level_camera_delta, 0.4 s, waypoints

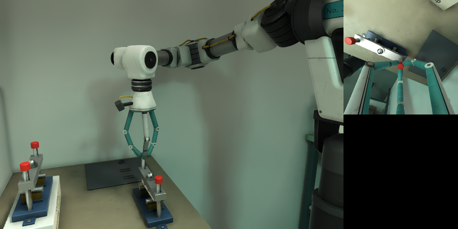R -88 287 747, 0 100 5, -30 -5 95, 12, tips 0 -11 198, 8 7 198, -14 7 199. Base. Camera 416, 0 21 98, 100 0 0

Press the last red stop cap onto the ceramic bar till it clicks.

R500505500500500500508t499520492i475485488m534484484 B500500500
